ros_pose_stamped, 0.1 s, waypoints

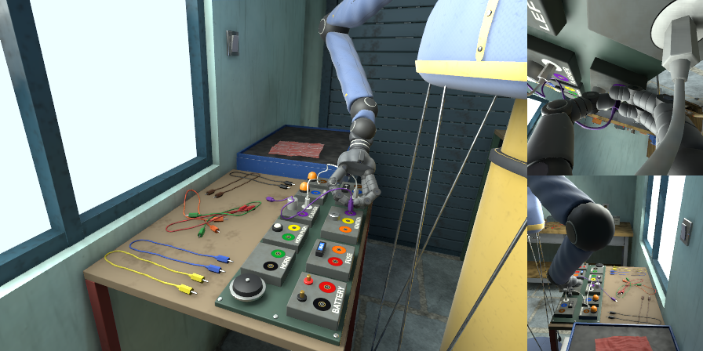R 275 -191 59, 35 67 -66, -94 27 -22, 0, tips 0 -11 160, 15 0 158, -15 16 161. Base. Camera 600 580 453, -10 -93 -36, -99 10 1
pose: {position: {x: 0.2745, y: -0.1907, z: 0.0592}, orientation: {x: -0.584, y: 0.699, z: 0.159, w: 0.380}}
gripper: {position: 0.0000}
thumb: {thumb_x: 0.0000, thumb_y: -0.0110, thumb_z: 0.1600}
index: {index_x: 0.0152, index_y: 0.0002, index_z: 0.1578}
middle: {middle_x: -0.0152, middle_y: 0.0164, middle_z: 0.1610}
base: {forward: 0.0000, left: 0.0000, turn_left: 0.000}

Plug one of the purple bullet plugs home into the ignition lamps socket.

pose: {position: {x: 0.2742, y: -0.1901, z: 0.0558}, orientation: {x: -0.583, y: 0.703, z: 0.154, w: 0.378}}
thumb: {thumb_x: 0.0000, thumb_y: 0.0100, thumb_z: 0.1450}
index: {index_x: 0.0152, index_y: -0.0110, index_z: 0.1498}
middle: {middle_x: -0.0152, middle_y: -0.0065, middle_z: 0.1470}
base: {forward: -0.0001, left: -0.0002, turn_left: 0.001}
